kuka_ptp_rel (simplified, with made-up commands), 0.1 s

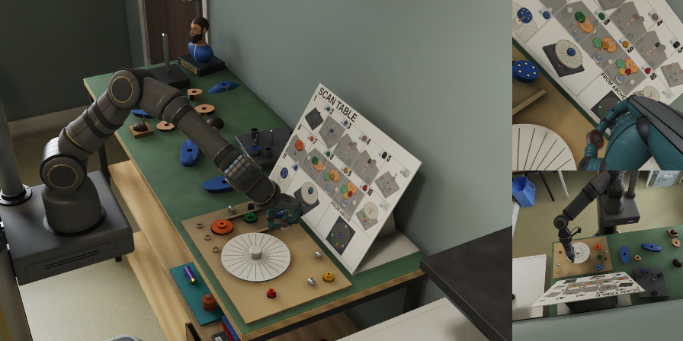R joints 17 37 -42 88 68 54 -85, 469 -325 89, 0 0 -100, 100 -2 0, 9, tips 15 24 90, 15 54 91, 5 38 53. Torso joints 517. Base. Camera -102 -1350 1037, 36 75 -56, 90 -44 0

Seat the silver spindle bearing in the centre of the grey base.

PTP_REL {A1 -4.27, A2 -2.26, A3 -0.42, A4 3.02, A5 -1.06, A6 -3.03, A7 2.25}
GRIP(0.0)
